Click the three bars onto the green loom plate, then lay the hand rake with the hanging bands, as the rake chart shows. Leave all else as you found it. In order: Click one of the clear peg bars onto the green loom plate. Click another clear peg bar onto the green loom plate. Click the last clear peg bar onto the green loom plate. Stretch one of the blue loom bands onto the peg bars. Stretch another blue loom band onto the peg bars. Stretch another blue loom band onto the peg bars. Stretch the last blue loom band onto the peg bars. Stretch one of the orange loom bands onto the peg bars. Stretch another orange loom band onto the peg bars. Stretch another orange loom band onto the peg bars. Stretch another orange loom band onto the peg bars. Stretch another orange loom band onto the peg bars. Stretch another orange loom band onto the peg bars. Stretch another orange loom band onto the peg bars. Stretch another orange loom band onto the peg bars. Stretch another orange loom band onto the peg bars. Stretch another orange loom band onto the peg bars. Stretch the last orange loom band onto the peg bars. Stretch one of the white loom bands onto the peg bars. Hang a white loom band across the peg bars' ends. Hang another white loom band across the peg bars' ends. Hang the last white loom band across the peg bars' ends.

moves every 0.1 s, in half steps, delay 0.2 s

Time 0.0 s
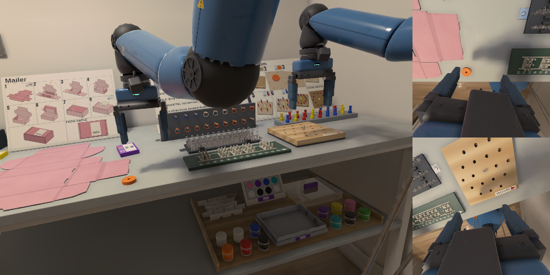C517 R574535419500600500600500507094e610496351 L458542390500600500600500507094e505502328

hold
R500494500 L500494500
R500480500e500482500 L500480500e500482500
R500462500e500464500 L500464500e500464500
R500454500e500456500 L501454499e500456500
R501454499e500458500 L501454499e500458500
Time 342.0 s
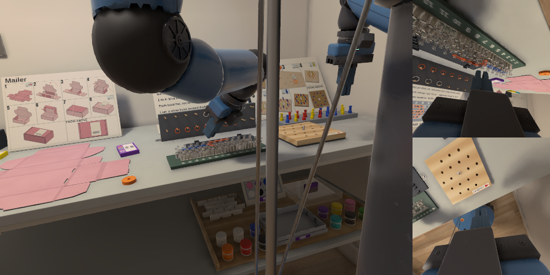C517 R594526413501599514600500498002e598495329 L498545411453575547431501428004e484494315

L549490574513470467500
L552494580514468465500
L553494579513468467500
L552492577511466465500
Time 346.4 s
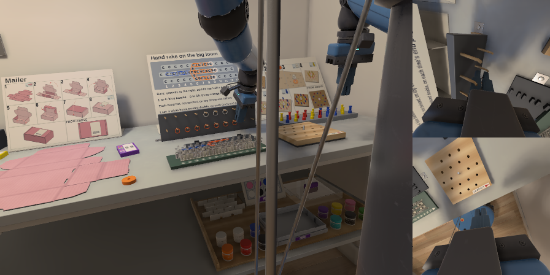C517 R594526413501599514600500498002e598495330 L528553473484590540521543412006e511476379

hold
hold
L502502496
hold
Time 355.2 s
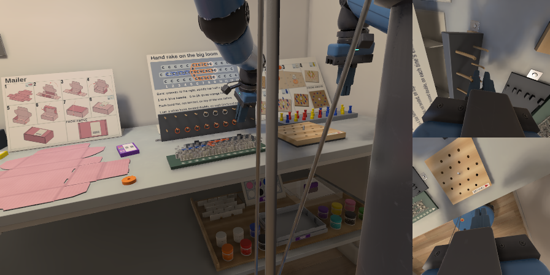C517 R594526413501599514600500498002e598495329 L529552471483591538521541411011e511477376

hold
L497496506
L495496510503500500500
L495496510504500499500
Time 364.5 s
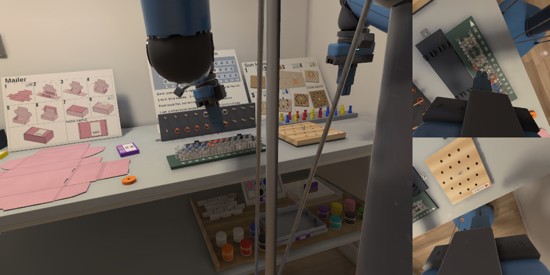C517 R594526413501599514600500498002e598495329 L506546415521597490458500409001e491494341

L496500493504454510500
L497500497508444512500
L499500499509438510500
L497500500511434509500
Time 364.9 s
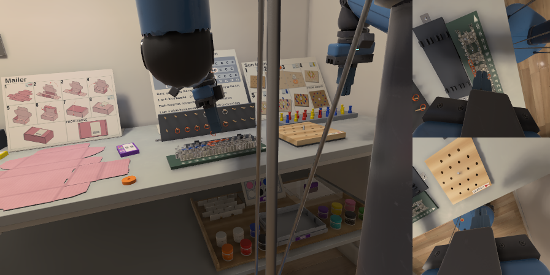C517 R594526413501599514600500498002e598495329 L505545412520598495476500403001e491495334

L496500501512434508500
L494498500514434503500
L493498498517434501500
L492498500517436498500
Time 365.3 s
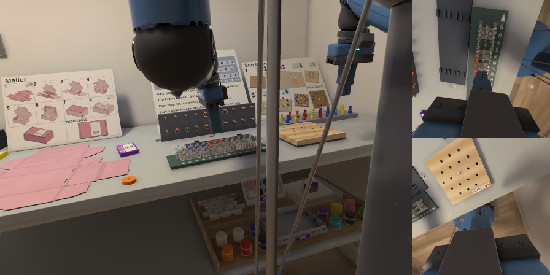C517 R594526413501599514600500498002e598495329 L504546412510599513529509405001e491495325

L493498498519436497500
L492496497521436494500
L490496495522438491500
L489496494523438487500
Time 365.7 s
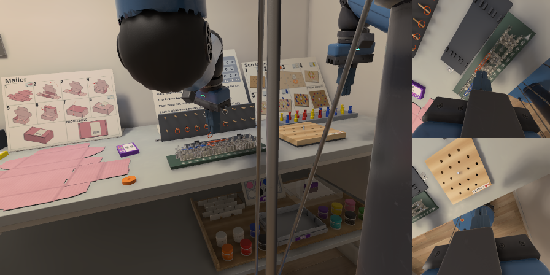C517 R594526413501599514600500498002e598495329 L502545412500596528571520433001e489495316

L489496494525438485500
L490496493526440484500
L489496491528444483500
L490496493526448481500
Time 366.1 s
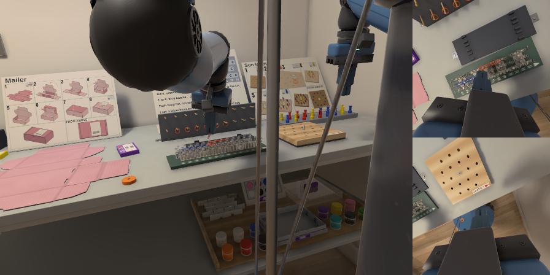C517 R594526413501599514600500498002e598495329 L500544411492590543595520477001e487493307

L492496491525454483500
L493502490519466485500
L496508490512478489500
L499510496507488493500
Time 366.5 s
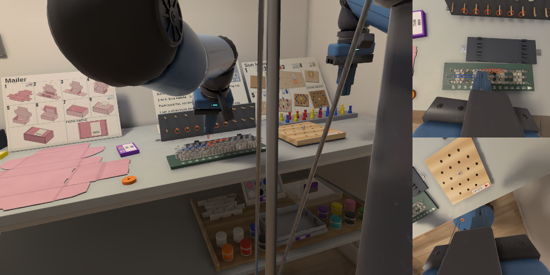C517 R594526413501599514600500498002e598495329 L498543410484581556598507519001e483491301

L499512499
L500506500
hold
hold
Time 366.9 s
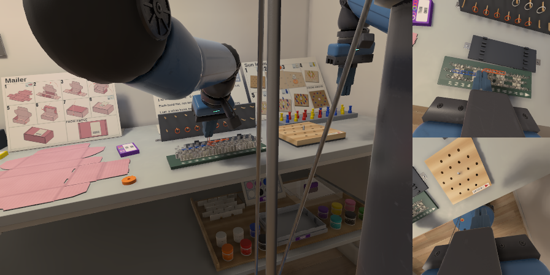C517 R594526413501599514600500498002e598495329 L497546408482579559595500530001e481491299

hold
L499506501501500501500
L497510503
L499516501
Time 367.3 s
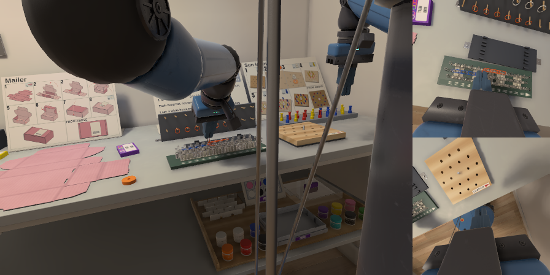C517 R594526413501599514600500498002e598495329 L497546408482579559596500530001e481491299

L500516503501500501500
L501518501
L506510500
L508502503499502499500
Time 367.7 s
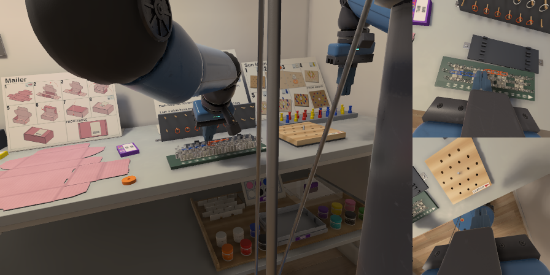C517 R594526413501599514600500498002e598495329 L497549409481577560595500530001e481491299

L510502505
L511502503496500498500
L511500503
L513498505496500498500
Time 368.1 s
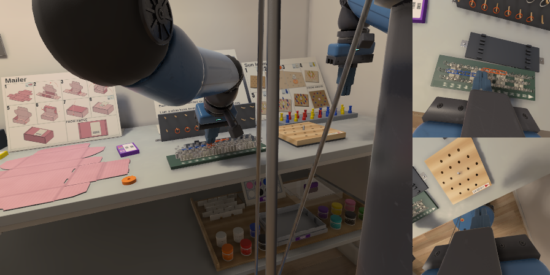C517 R594526413501599514600500498002e598495329 L499551410482578559596500529001e481491301

L513498505496500498500
L513498505494500497500
L511500506492500497500
L507502505489500497500
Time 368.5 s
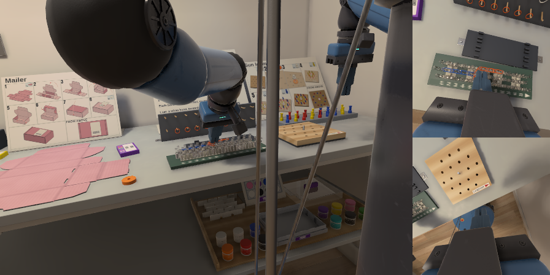C517 R594526413501599514600500498002e598495329 L501550410483581557596500529001e482492303

L503502503486500497500
L503500503485500495500
L504500504483500494500
L503502503485500495500
